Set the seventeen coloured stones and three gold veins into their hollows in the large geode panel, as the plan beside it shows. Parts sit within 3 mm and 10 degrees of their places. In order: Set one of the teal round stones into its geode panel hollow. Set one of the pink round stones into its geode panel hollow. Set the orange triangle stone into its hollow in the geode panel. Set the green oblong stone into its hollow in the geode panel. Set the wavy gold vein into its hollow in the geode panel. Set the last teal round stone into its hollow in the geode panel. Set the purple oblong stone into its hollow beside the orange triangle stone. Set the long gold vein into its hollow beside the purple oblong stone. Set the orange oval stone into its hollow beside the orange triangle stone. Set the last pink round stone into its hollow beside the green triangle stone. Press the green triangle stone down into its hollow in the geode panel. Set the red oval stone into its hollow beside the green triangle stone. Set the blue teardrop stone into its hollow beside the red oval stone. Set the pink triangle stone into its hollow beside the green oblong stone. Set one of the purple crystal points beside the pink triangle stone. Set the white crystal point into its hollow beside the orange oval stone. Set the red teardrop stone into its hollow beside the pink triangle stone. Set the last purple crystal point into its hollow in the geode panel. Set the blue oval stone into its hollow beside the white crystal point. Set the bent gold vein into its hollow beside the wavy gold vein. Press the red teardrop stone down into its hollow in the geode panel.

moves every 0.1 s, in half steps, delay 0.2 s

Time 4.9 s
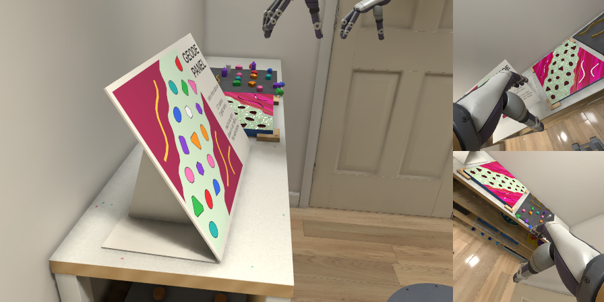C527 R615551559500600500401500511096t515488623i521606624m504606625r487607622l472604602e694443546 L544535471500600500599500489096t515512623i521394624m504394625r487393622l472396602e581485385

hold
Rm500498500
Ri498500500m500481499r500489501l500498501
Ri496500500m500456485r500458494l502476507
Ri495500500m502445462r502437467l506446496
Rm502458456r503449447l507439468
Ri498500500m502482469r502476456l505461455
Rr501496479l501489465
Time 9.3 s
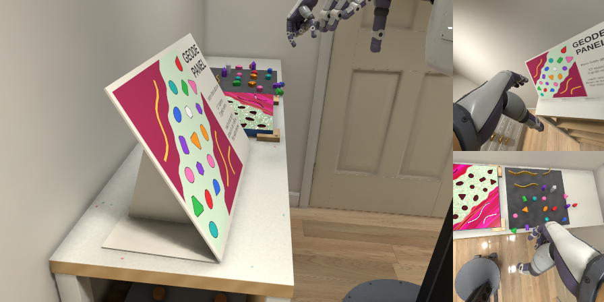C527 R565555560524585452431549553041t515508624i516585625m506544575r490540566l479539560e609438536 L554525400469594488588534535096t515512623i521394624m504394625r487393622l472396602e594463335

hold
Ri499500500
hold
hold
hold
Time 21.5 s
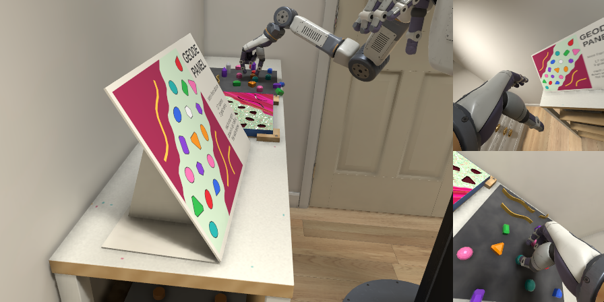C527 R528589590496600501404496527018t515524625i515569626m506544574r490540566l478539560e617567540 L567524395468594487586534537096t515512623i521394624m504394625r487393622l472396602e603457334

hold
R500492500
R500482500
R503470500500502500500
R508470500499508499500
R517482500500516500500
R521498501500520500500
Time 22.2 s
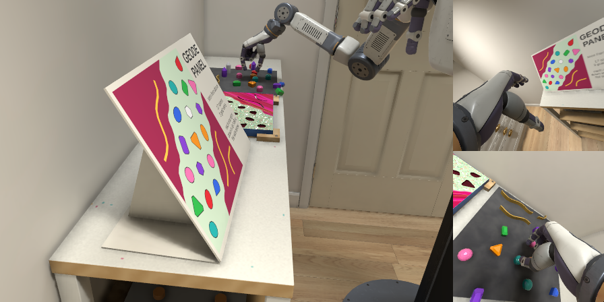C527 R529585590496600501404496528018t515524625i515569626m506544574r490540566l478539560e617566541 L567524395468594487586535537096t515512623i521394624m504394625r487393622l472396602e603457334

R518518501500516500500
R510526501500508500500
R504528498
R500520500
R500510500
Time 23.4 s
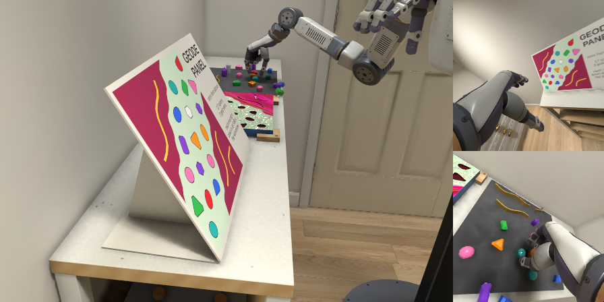C527 R533589590497600502408496539018t515524625i515569626m506544574r490540566l478539560e620569537 L567524395468594487586535537096t515512623i521394624m504394625r487393622l472396602e603457334

R501508501500478500500
R500510503500480500500
R499512501500482500500
R500512500
R501514499500496500500
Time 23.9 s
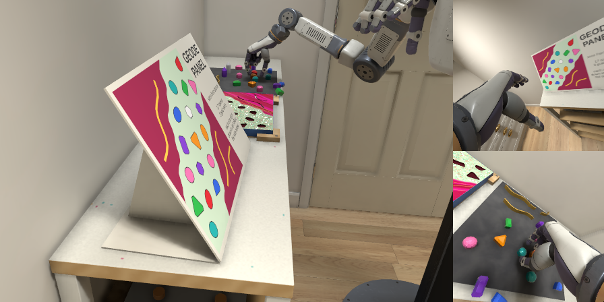C527 R533591590497600501403496524018t515524625i515569626m506544574r490540566l478539560e620568539 L567524395468594487586535537096t515512623i521394624m504394625r487393622l472396602e603457334

R501514499
R500512500
R500508500
R500506500
R500508500
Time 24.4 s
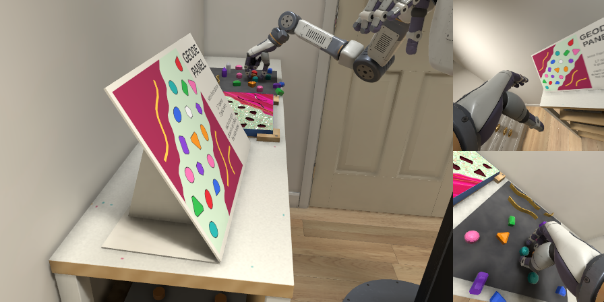C527 R533594590497600501402496519018t515524625i515569626m506544574r490540566l478539560e620568539 L567524395468594487586534537096t515512623i521394624m504394625r487393622l472396602e603457334

R500508500
R500508500
R500508500
R500500500
hold
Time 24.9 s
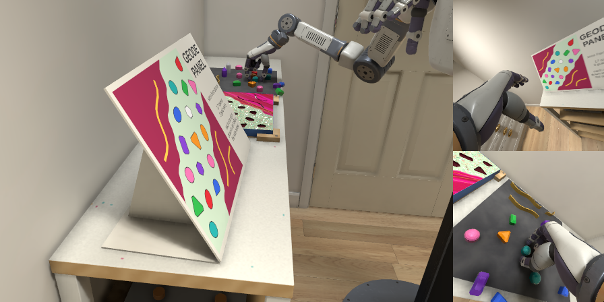C527 R533596590497600501402496519018t515524625i515569626m506544574r490540566l478539560e620568539 L567524395468594487586535537096t515512623i521394624m504394625r487393622l472396602e603457334

hold
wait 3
R500498500
hold
R500496500
R500496500t500507500i500494500
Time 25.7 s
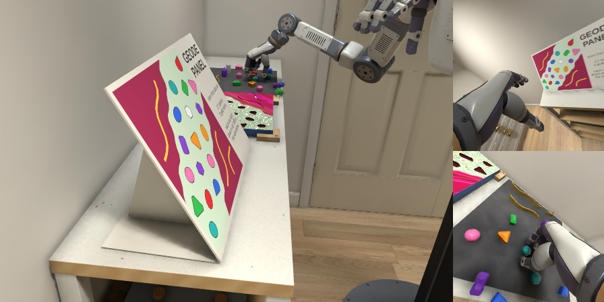C527 R533596590497600501402497519018t515523625i515569626m506544574r490540566l478539560e620568539 L567524395468594487586534537096t515512623i521394624m504394625r487393622l472396602e603457334

R500496500
Rt500507500i500494500
Rt500506500i500493500
Rt500503499i500496499
Rt500507498i501492498m500500499r500500499l501500499
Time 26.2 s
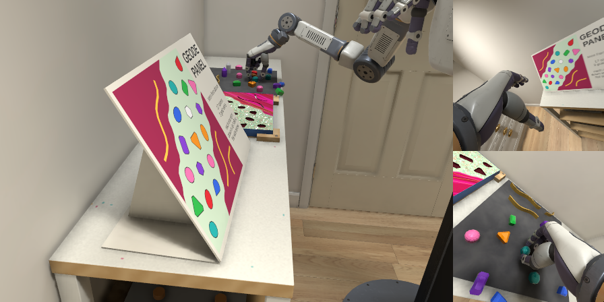C527 R533595590497600501402496519010t515529625i515564626m506544574r490540566l478539560e620568539 L567524395468594487586535537096t515512623i521394624m504394625r487393622l472396602e603457334

Rt501511496i502489496m500500497r500500497l501500497
Rt501513496i502488496
R500498500t501514496i502487496m500500497r500500497l501500497
R500492500m500500497r500500497l501500497
R500482500m500500497r500500497
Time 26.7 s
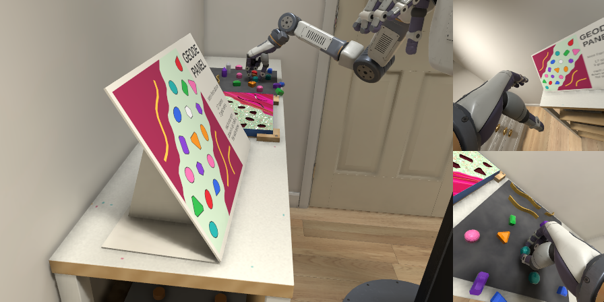C527 R533595590497600501402496519008t515530624i516562626m506544572r490540563l479539557e620568539 L567524395468594487586534537096t515512623i521394624m504394625r487393622l472396602e603457334

R497466497m500500497r500500497l500500498
R493456490m500500497r500500497l500500498
R479464472500498500500
R462480450500496500500m500500497r500501498l500501498
R440492424500494500500
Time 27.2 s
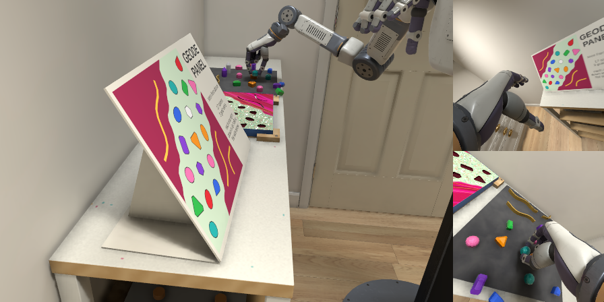C527 R532589589496600501402496519008t515530624i516562626m506544568r490540559l479539554e620566540 L567524395468594487586535537096t515512623i521394624m504394625r487393622l472396602e603457334

R425498404499492499500m500500497
R417500393499492499500m500501498r499501499l500501499
R412500389500492500500
R415500389500492500500
R415500389499492501500r500501499l500501499
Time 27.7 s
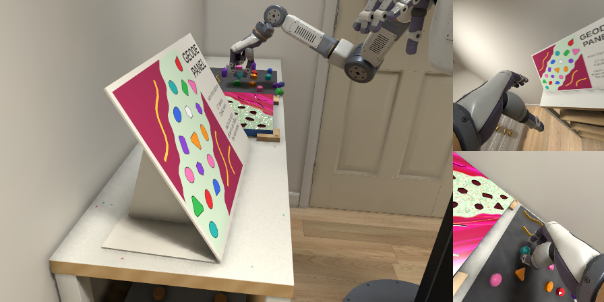C527 R515587567497600500401497514008t515530624i516562626m506545563r490541557l479541552e613568539 L567524395468594487586534537096t515512623i521394624m504394625r487393622l472396602e603457334

R414500388499492501500
R414500388499492501500
R415500392500492500500
R417500393500492500500
R428498407
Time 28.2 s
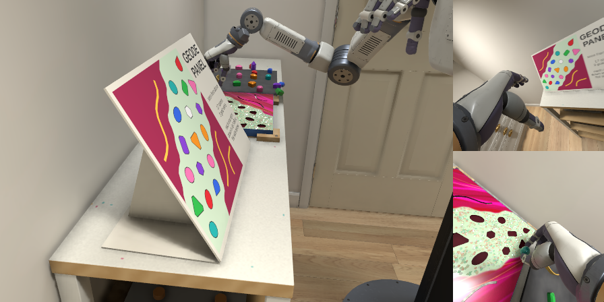C527 R494587539497600500400497507008t515530624i516562626m506545563r490542556l478542551e597569534 L567524395468594487586535537096t515512623i521394624m504394625r487393622l472396602e603457334

R444502425499496501500e445502462
R466508454
R481514476
R493514493
R499512499501498501500
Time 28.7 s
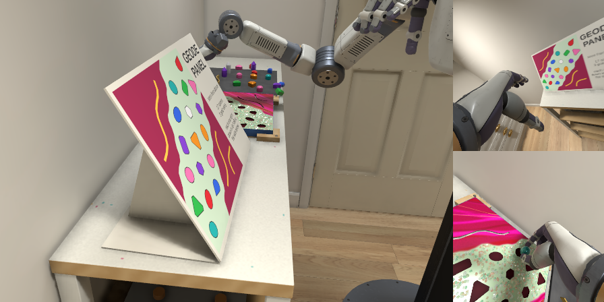C527 R480588521497600500400497503008t515530624i516562626m506545563r490542556l478542551e582569527 L567524395468594487586535537096t515512623i521394624m504394625r487393622l472396602e602457334

hold
hold
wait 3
R501502499
R504502498499500499500
R504506498
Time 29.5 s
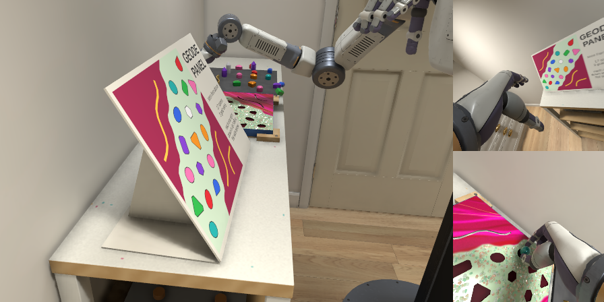C527 R479590521497600501400497502008t515530624i516562626m506545563r490542556l478542551e582569526 L567524395468594487586534537096t515512623i521394624m504394625r487393622l472396602e602457334

R503508500499498499500
R501510499
R500510500t502513496r500501500
R500508500
hold
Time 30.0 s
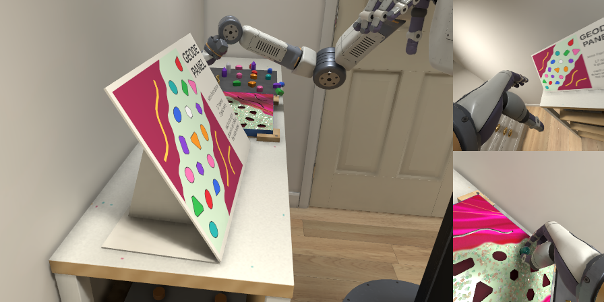C527 R480591520498600500400498501008t515530624i516562626m506545563r490542556l478542551e583570526 L567524395468594487586534537096t515512623i521394624m504394625r487393622l472396602e602457334

R500502500
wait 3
Rt501507498i501494498
Rt500499500i500499500
Rt500498500i500502500
R500498500t500496500i500504500
